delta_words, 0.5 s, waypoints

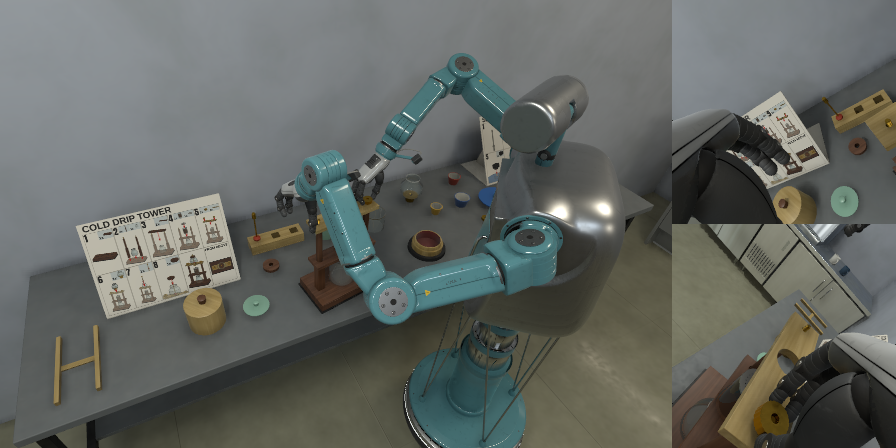R 106 775 1016, -2 100 1, -86 -1 -51, 24, tips 15 26 124, 22 67 126, 3 63 125. L -75 657 777, 1 100 0, 70 0 -72, 74, tips 15 -2 124, 21 -91 126, 4 -91 125. Base. Camera 1104, 1 65 76, 100 -2 0

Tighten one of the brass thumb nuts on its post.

R right 0 ccw 18 tipright 1 open 13t501494500i500505500m500508500 L right 0 open 1t500500500i500500500m500500500
